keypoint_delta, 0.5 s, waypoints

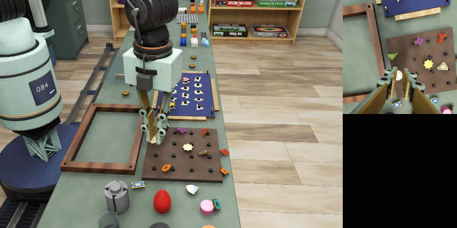R -45 517 607, -1 100 -3, 94 0 -35, 15. Base. Camera 589, 0 60 80, 100 0 0

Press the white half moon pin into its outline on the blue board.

R501493507515500495486500506 B500500500
